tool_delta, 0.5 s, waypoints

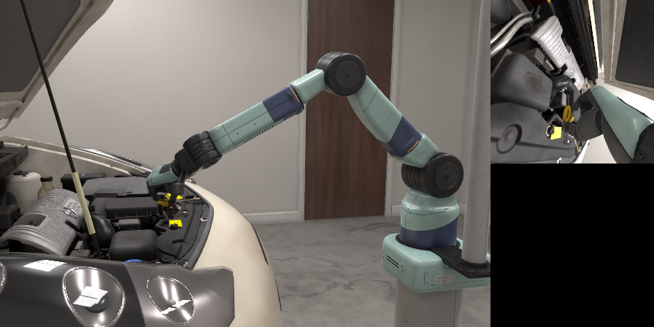R -221 308 1228, -2 80 59, -96 -17 20, 6, tips 16 32 124, 16 61 125, 7 45 63, -10 42 56, -22 41 51. Camera 1211, 0 17 99, 100 0 0

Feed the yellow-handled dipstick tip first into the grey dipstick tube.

R440547395501542521494t502516495i502485495m500500500r500500500l500500499
